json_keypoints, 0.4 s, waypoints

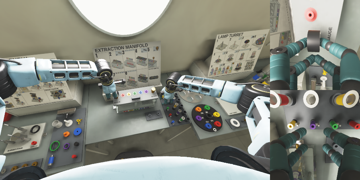R 460 -248 75, 0 0 -100, -100 -9 0, 30, tips 19 -23 131, 19 24 131, -19 23 131, -19 -23 131. L 471 100 186, 6 0 -100, -99 -12 -6, 12, tips 19 13 129, 19 -16 131, -19 -4 128, -19 5 128. Base. Head -5 55. Camera 124 -7 717, 57 -5 -82, -9 -100 0
{"right": {"points": [460.9, -247.6, 195.2, 485.6, -245.8, 75.1, 435.3, -250.3, 75.3], "thumb": [18.8, -23.1, 131.3], "index": [18.6, 23.6, 130.9], "middle": [-18.6, 23.4, 130.9], "ring": [-18.6, -23.1, 130.8]}, "left": {"points": [463.4, 100.8, 305.9, 454.9, 98.4, 185.1, 486.7, 102.4, 187.1], "thumb": [19.1, 12.5, 128.9], "index": [18.6, -15.8, 130.6], "middle": [-18.6, -4.3, 127.6], "ring": [-18.6, 4.6, 127.5]}, "base": [0.0, 0.0, 0.000], "head": [-0.089, 0.961]}

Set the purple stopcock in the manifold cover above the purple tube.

{"right": {"points": [460.7, -247.3, 168.3, 486.0, -245.8, 48.3, 434.8, -249.8, 48.4], "thumb": [18.8, -23.0, 131.3], "index": [18.6, 23.7, 130.8], "middle": [-18.6, 23.0, 131.0], "ring": [-18.6, -22.8, 130.9]}, "left": {"points": [464.4, 100.2, 302.1, 461.4, 99.5, 181.7, 481.2, 102.0, 182.9], "thumb": [19.0, -21.2, 106.2], "index": [18.6, 33.5, 87.6], "middle": [-18.6, 33.7, 89.7], "ring": [-18.6, -33.3, 90.5]}, "base": [-0.2, 0.1, 0.000], "head": [-0.092, 0.960]}
